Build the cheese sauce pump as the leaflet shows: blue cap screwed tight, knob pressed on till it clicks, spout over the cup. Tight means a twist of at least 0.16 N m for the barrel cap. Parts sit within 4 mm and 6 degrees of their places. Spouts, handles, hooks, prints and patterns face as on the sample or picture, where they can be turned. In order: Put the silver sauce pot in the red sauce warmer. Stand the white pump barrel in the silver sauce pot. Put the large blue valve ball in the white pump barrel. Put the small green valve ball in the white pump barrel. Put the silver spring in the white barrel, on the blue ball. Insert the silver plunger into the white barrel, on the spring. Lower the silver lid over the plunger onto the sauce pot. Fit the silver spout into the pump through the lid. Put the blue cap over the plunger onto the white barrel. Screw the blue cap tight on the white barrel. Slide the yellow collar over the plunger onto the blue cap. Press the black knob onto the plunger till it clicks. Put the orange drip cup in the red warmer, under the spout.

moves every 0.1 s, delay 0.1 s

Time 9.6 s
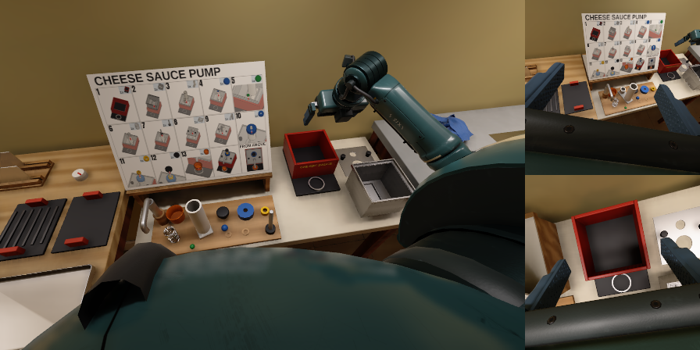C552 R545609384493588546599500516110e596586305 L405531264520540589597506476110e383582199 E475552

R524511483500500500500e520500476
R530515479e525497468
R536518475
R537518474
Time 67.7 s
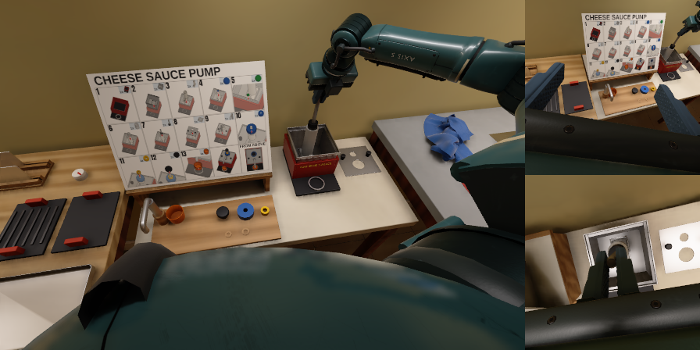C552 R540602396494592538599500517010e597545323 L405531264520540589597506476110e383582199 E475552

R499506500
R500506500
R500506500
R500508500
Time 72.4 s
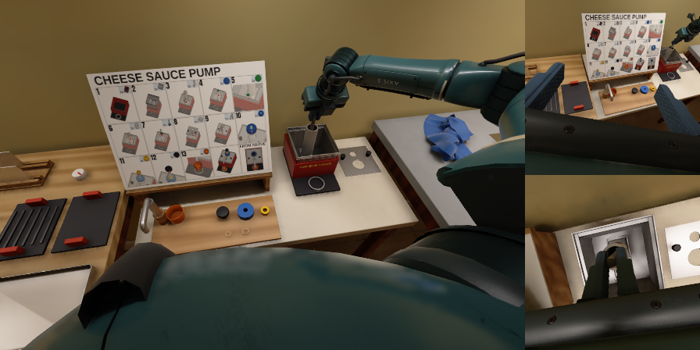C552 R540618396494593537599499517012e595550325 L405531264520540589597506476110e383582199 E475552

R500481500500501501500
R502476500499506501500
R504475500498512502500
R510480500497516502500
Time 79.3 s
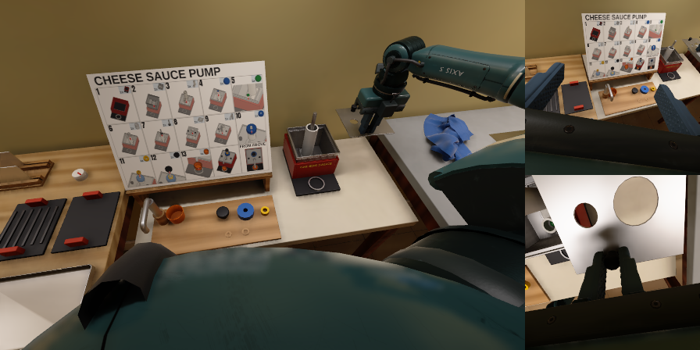C552 R575615378501600503598499518017e609546312 L405531264520540589597506476110e383582199 E475552

R495482497500473500500
R493484500500473500500
R490486502500472500500e498494504
R487488504500472500500e494495508
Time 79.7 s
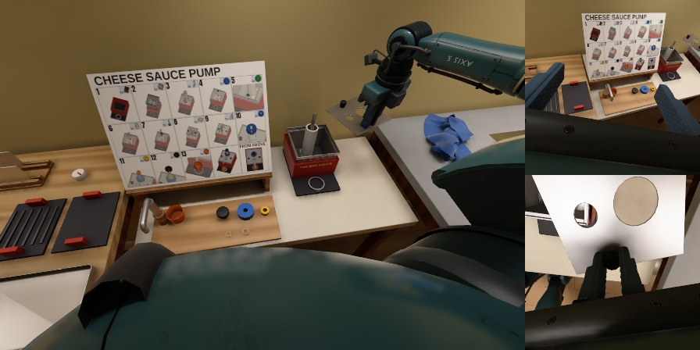C552 R572608377500600502584499555017e610545311 L405531264520540589597506476110e383582199 E475552

R486489507500473500500e492499509
R485492508500473500500
R485495509500472500500
R485496510500472500500
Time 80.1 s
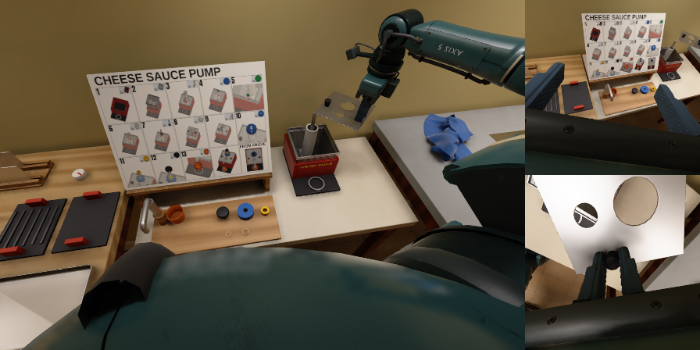C552 R566605380499600501556500583017e607544315 L405531264520540589597506476110e383582199 E475552

R484497511501472500500
R484498511501473500500
R484499511500472500500
R485500510500473500500
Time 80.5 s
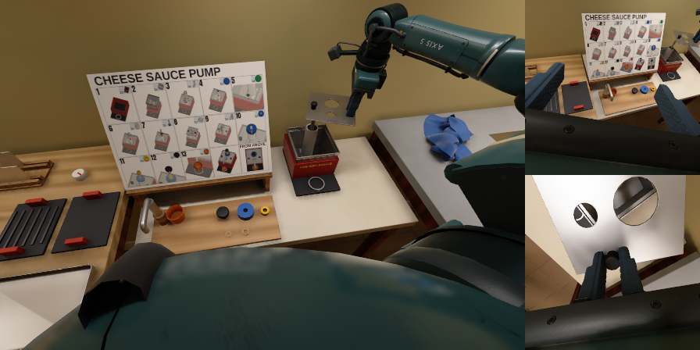C552 R560604384499600500518500598017e602545320 L405531264520540589597506476110e383582199 E475552

R486501509500475501500
R488507508500481501500
R491517506500489500500
R495528504500495500500
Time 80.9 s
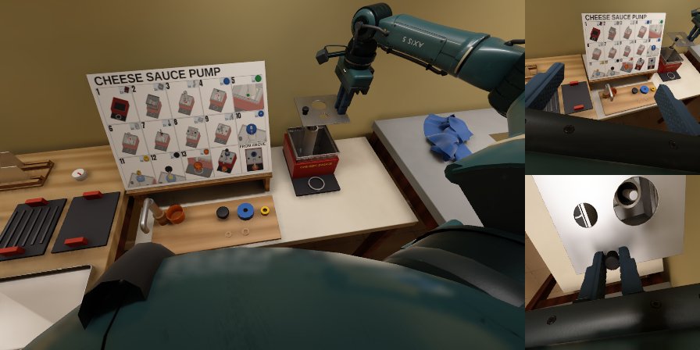C552 R554606388498600499487501599017e596546325 L405531264520540589597506476110e383582199 E475552

R498534502
R500532501
R500526500
R500517500
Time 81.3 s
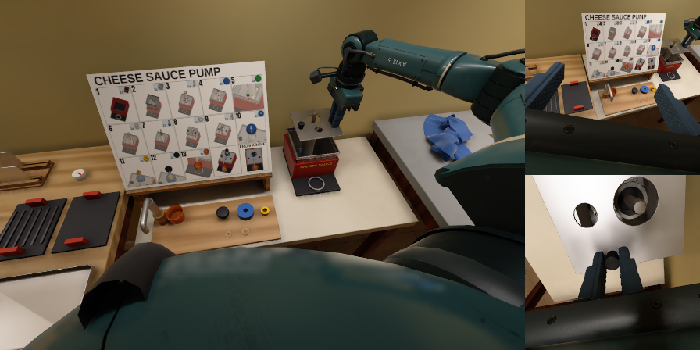C552 R554619389498600499484501599017e593551326 L405531264520540589597506476110e383582199 E475552

hold
hold
hold
hold
R500500500
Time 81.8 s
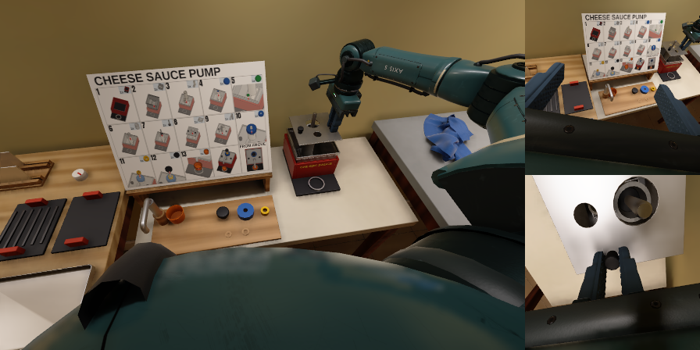C552 R554622389498600499484501599017e592552326 L405531264520540589597506476110e383582199 E475552

R500502499
R500504499499501500500
R501504499
R500504500
R500505500
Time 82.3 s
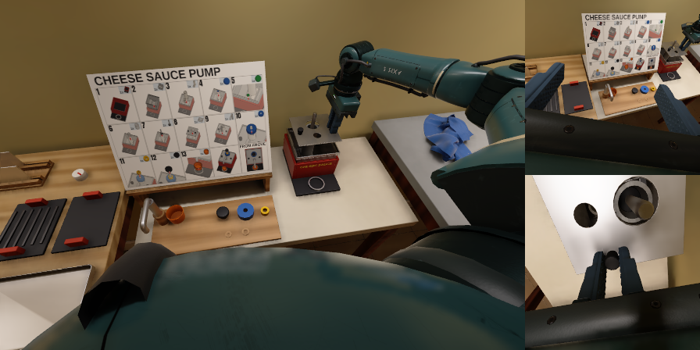C552 R554623389498600498485502599017e592553326 L405531264520540589597506476110e383582199 E475552

R500505500
R500505500
R500505500
R500505500
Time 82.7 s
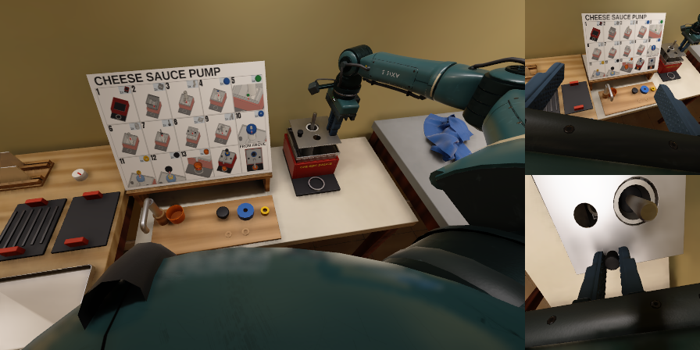C552 R554625389498600498485502599017e592554326 L405531264520540589597506476110e383582199 E475552

R500505500
R500505500
R500505500
R500505500
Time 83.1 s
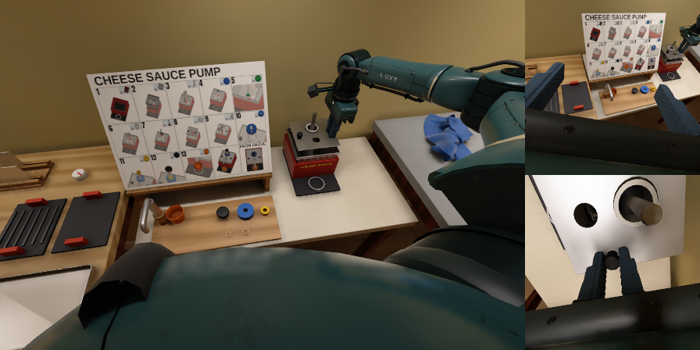C552 R554628389498600498485502599017e591555326 L405531264520540589597506476110e383582199 E475552

R500505500
R500505500
R500505500
R500505500
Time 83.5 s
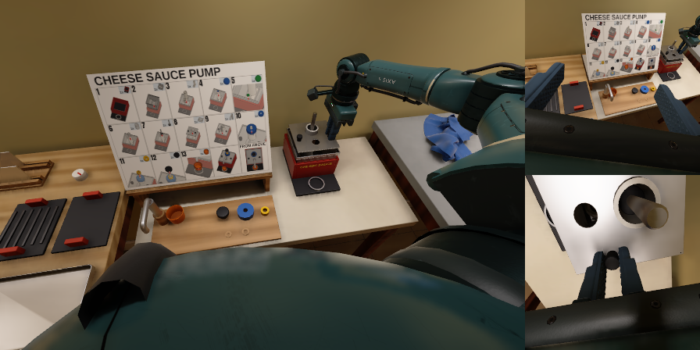C552 R554630389498600498485502599017e591555326 L405531264520540589597506476110e383582199 E475552

R500505500
hold
hold
hold
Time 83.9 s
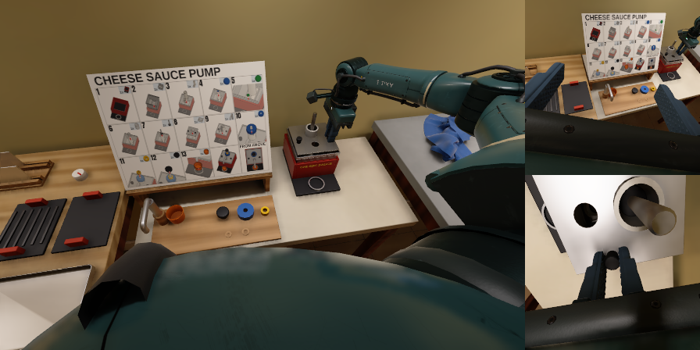C552 R554633389498600498485502599017e590556327 L405531264520540589597506476110e383582199 E475552

hold
R500501500
R500502500499500501500
R500504500
R500504500
R499505500
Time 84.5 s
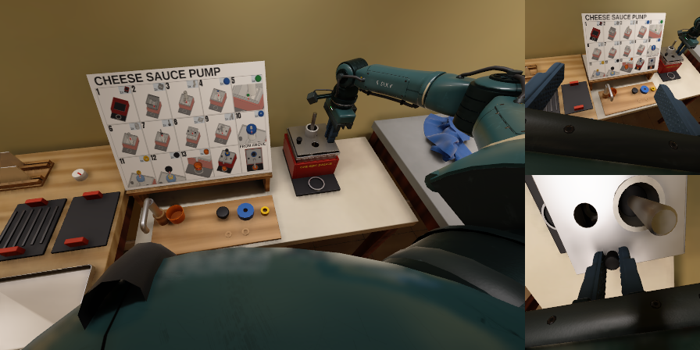C552 R554633389498600497485502599017e590557327 L405531264520540589597506476110e383582199 E475552

R499505500
R500505500
R500504500
hold
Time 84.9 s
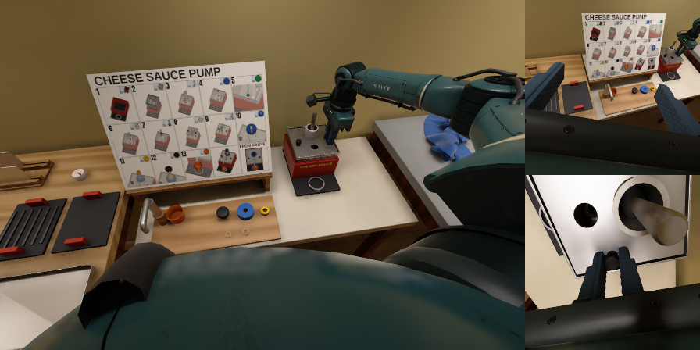C552 R554636389498600497485503599017e589558327 L405531264520540589597506476110e383582199 E475552

hold
hold
R500500500500500500510
R500498500500500500508
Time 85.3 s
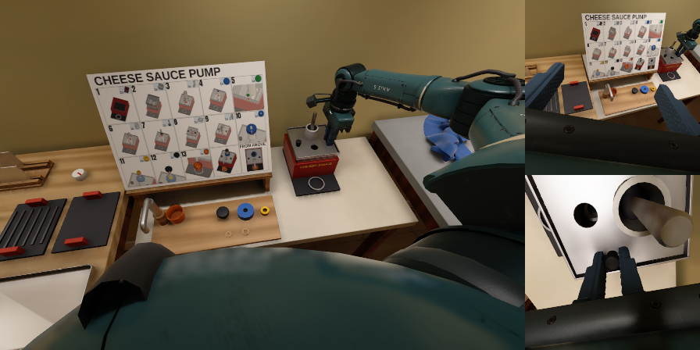C552 R554636389497600497485502599017e589558327 L405531264520540589597506476110e383582199 E475552

R500491499
R499482499500501500500
R496470496501506501500e511484497
R490462491501511502500
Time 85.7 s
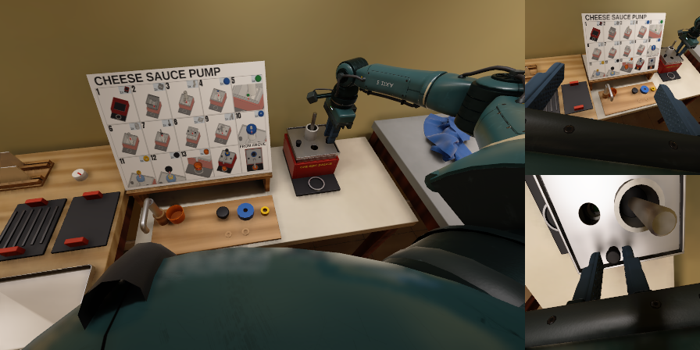C552 R553631388497600498486502599025e590556327 L405531264520540589597506476110e383582199 E475552

R480464480501514502500
R470473471501514502500
R464485466502514503500
R461495464502515503500
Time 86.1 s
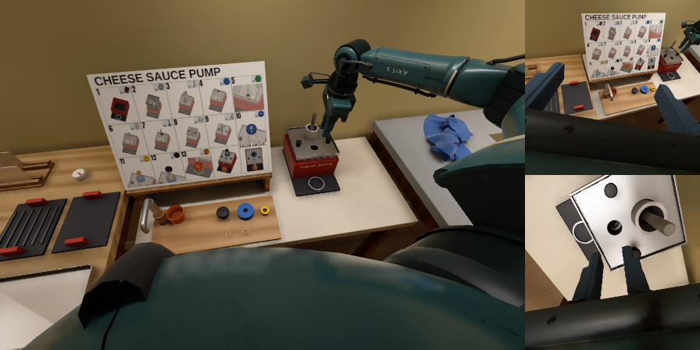C552 R544618379494600501505499600025e596550324 L405532264520540589597506476110e383582199 E475552

R458501465501516503500
R454503468501516503500
R452503472501515503500
R451504473502515503500
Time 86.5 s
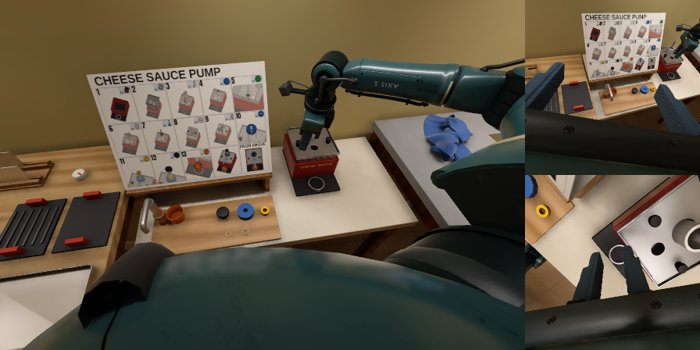C552 R529618367491599506525497597025e596551323 L405532264520540589597506476110e383582199 E475552

R450504476502515503500
R450504478502515503500e470508516
R449503480501516503500
R448503481501516503500
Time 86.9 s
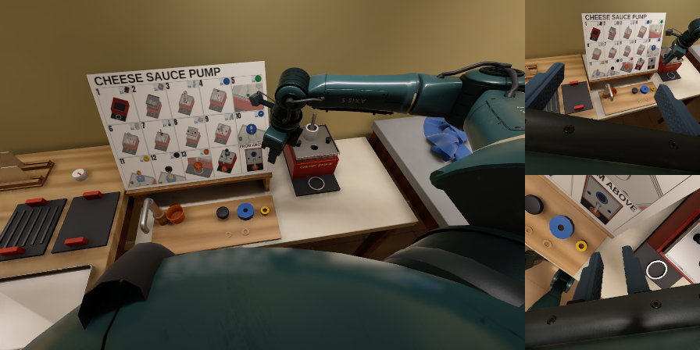C552 R505619355488599512547495588025e586555329 L405531264520540589597506476110e383582199 E475552

R448503482502515503500
R448503482502515503500
R448503483502516503500
R448503484502516503500
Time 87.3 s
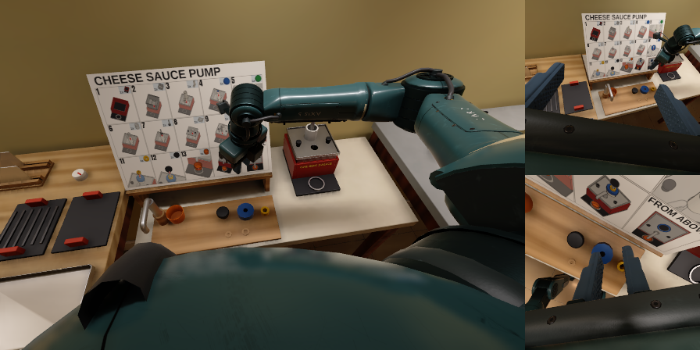C552 R484621348488598517566495575025e568560335 L405531264520540589597506476110e383582199 E475552

R447503484502515503500
R447504485502515503500
R448504485502515503500
R448503484502515503500
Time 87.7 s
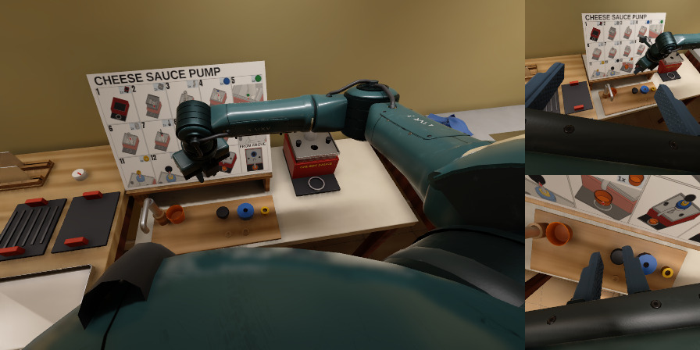C552 R462622341488597523581496559025e546565335 L405531264520540589597506476110e383582199 E475552

R448503484502515503500
R449503484502515503500
R450503485502514502500
R454503486502513502500
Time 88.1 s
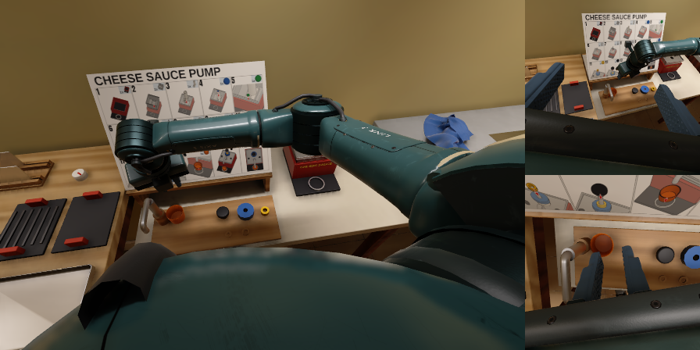C552 R440623335490595528592498540025e523568329 L405531264520540589597506476110e383582199 E475552

R465502489501510502500
R476501493501507502500
R488501497
hold
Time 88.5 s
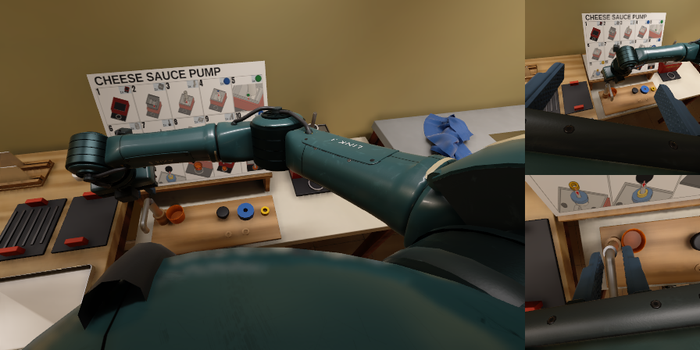C552 R426624331492595531596499527025e506568320 L405531264520540589597506476110e383582199 E475552

hold
hold
hold
R499503501500504500511
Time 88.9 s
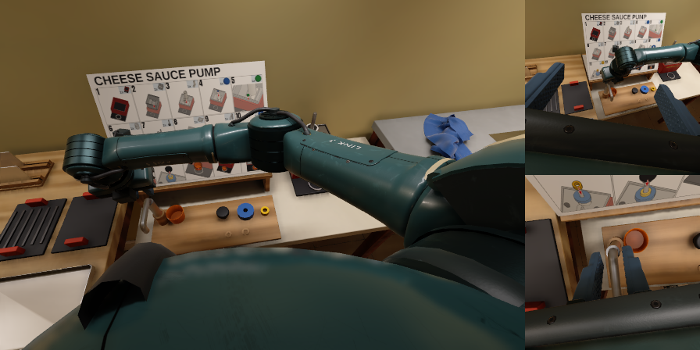C552 R426624331492595531596500527025e506568320 L405531264520540589597506476110e383582199 E475552

R499506501500507500500
R499510501500508500500
R499513501500507500500
R499520501
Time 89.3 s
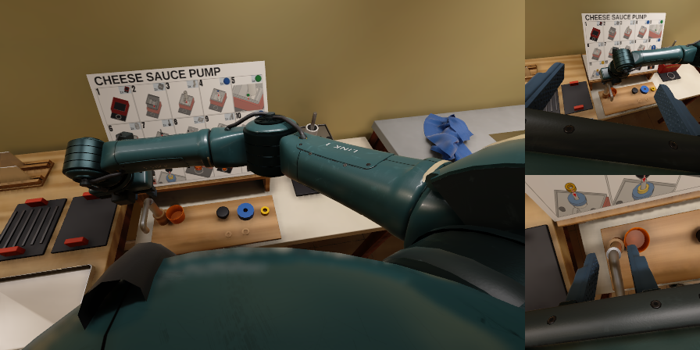C552 R426627331494595532598500518036e504568318 L405531264520540589597506476110e383582199 E475552

R500526500
R500527500
R500522500
R500512500
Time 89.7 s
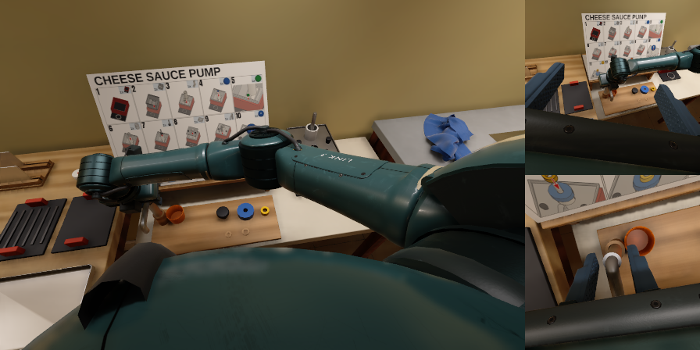C552 R425637331495595532599500516036e502572315 L405531264520540589597506476110e383582199 E475552

hold
hold
hold
R500500500500500500474
hold
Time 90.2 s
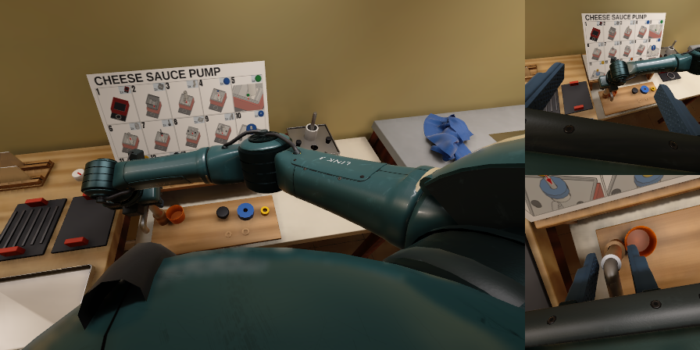C552 R426639331495595532599500516036e502573314 L405531264520540589597506476110e383582199 E475552

hold
hold
hold
hold
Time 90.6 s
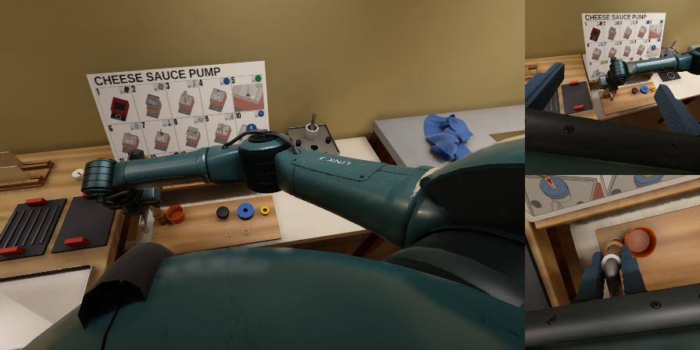C552 R426639331495595532599500516020e502573314 L405531264520540589597506476110e383582199 E475552

R500495500
R500485500
R500475500
R500468500
R504462501
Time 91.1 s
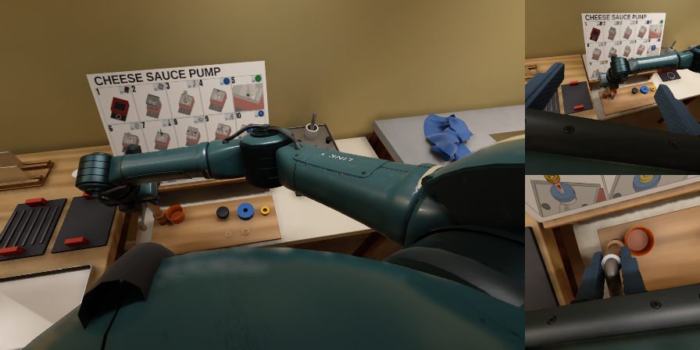C552 R426634331495595532599500516020e503571315 L405531264520540589597506476110e383582199 E475552

R511457501
R524460501
R537467501
R547476502
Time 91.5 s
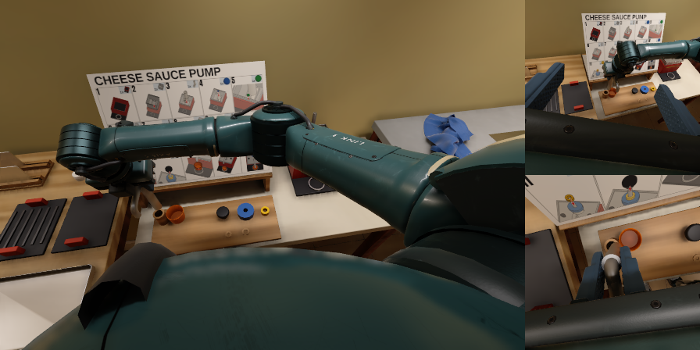C552 R430617331495595532599500516020e508565322 L405531264520540589597506476110e383582199 E475552

R552484503499500499500
R554491503
R555495503
R556497504
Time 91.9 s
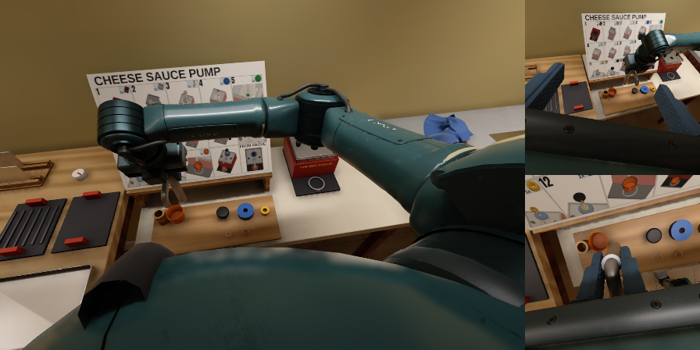C552 R451610332495595532599500516020e527565332 L405531264520540589597506476110e383582199 E475552

R555498508
R554499512
R552499515
R551498518
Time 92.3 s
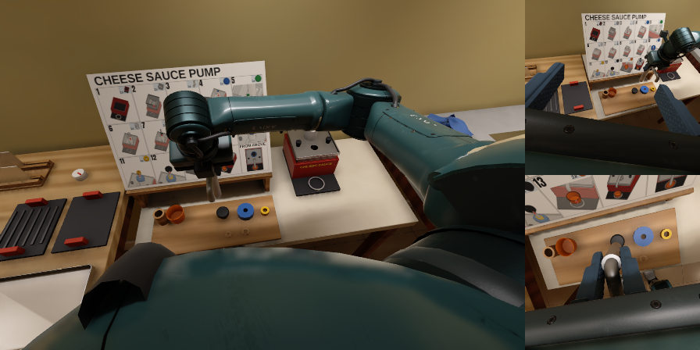C552 R474608335495595531599500516020e549565336 L405531264520540589597506476110e383582199 E475552

R550497522
R549497526499500499500
R547498528
R544498530
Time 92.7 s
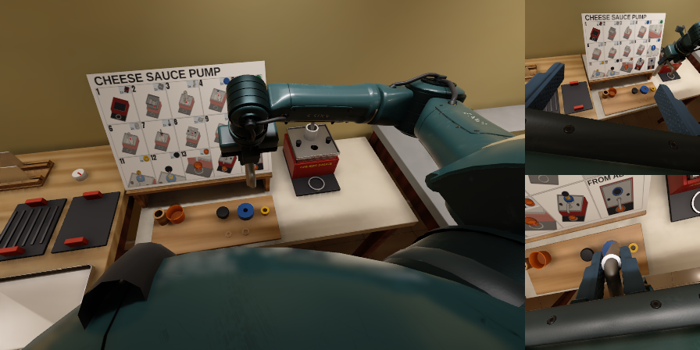C552 R495607344496595530599499516020e572562333 L405531264520540589597506476110e383582199 E475552

R543498533
R543497536
R541497537
R540498537
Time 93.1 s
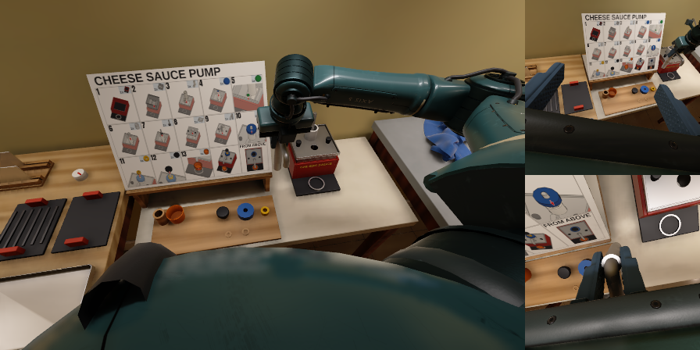C552 R513607358496595530599499516020e589557327 L405531264520540589597506476110e383582199 E475552

R539499537e521487488
R539500537500500500500
R539501538
R536505534
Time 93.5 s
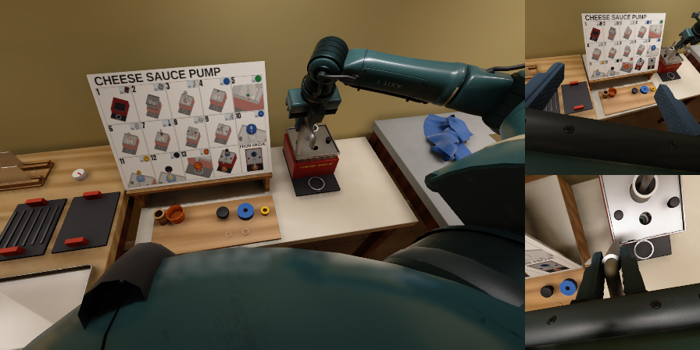C552 R529606373496596529599499516020e598552322 L405531264520540589597506476110e383582199 E475552

R529508527
R519511518
R509514508
R502513502
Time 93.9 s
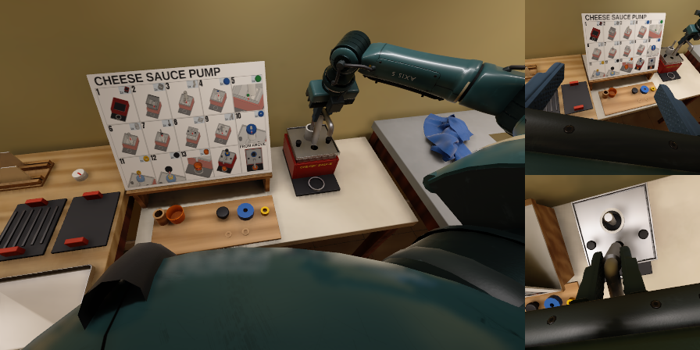C552 R541610385496596529599499516020e600552320 L405531264520540589597506476110e383582199 E475552

R499507500
hold
hold
hold
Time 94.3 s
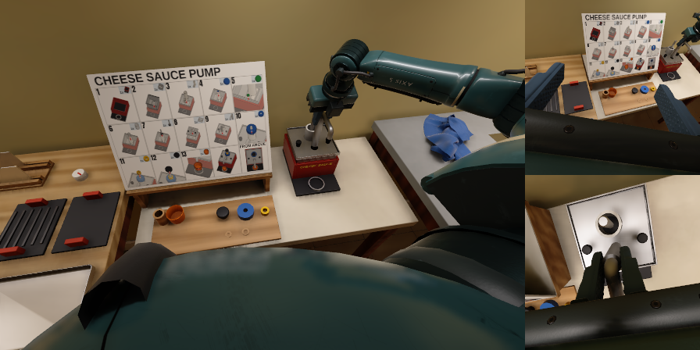C552 R542613386496596529599499516020e600553320 L405532264520540589597506476110e383582199 E475552

R500500499499500500500
R500501497
R500501497499500500500
R500501496499501500500
hold
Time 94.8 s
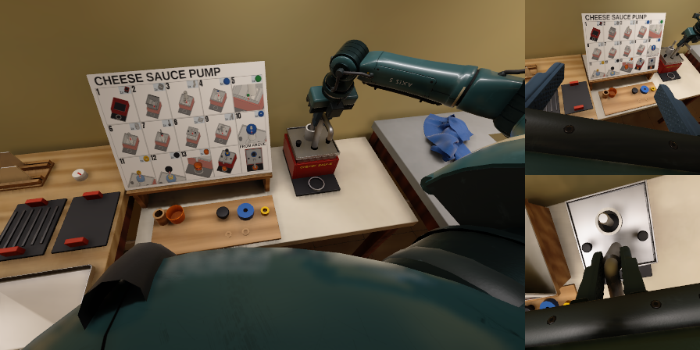C552 R542614385496596528599499516020e600553320 L405532264520540589597506476110e383582199 E475552

R500501498
R500502500
R500504500
R500505500
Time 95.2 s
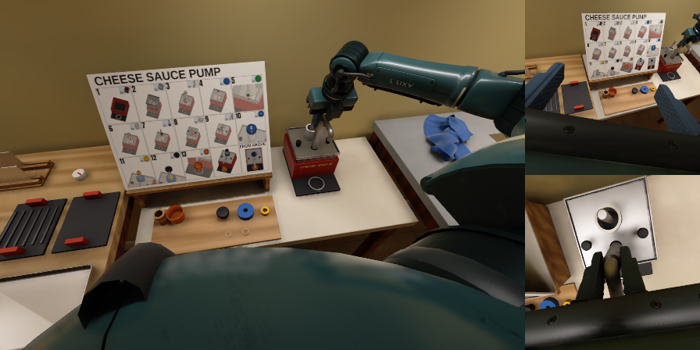C552 R542614384497596528599499515020e600553320 L405531264520540589597506476110e383582199 E475552

R500506500
R500506500
R500506500
R500505500
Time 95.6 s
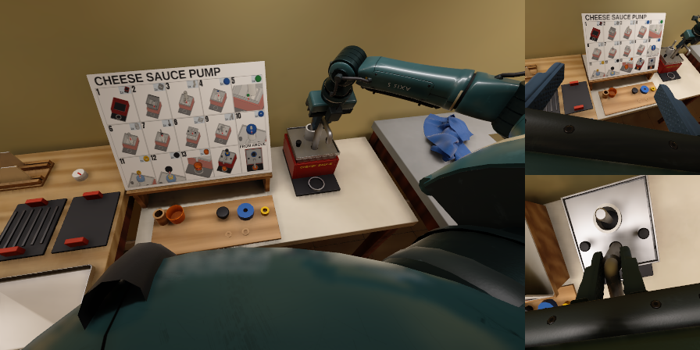C552 R542617384497596528599499515020e600554320 L405531264520540589597506476110e383582199 E475552

R500505500
R500505500
R500506499
R500506499
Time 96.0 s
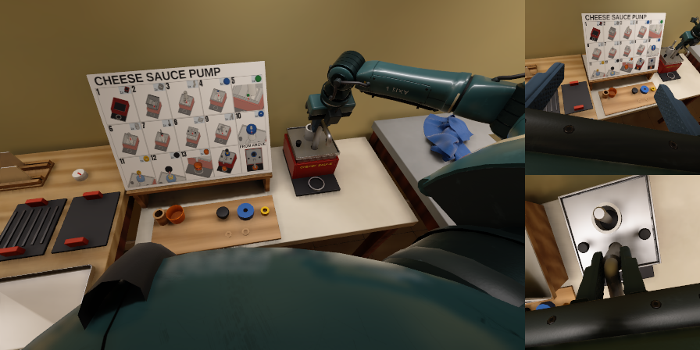C552 R542619384497596528599499516020e600555320 L405532264520540589597506476110e383582199 E475552

R500506500
R500505500
R500505500
R500506500
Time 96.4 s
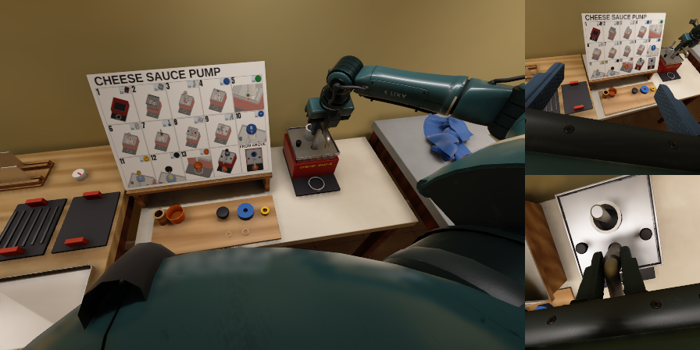C552 R542621384496596528599499516020e600555320 L405531264520540589597506476110e383582199 E475552

R500506500
R500506500
R500506500
R500506499
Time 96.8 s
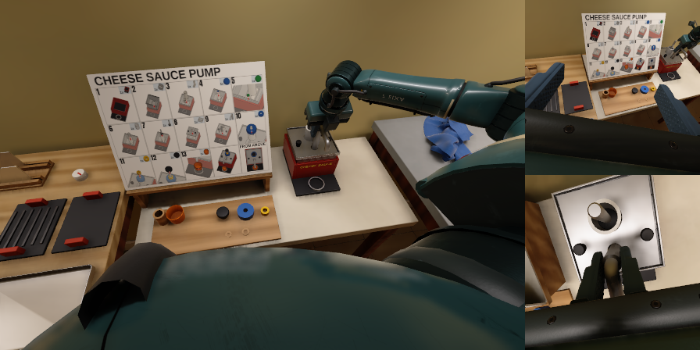C552 R542624384497596528599499515020e599556320 L405531264520540589597506476110e383582199 E475552

R500505499
R500504500
hold
hold
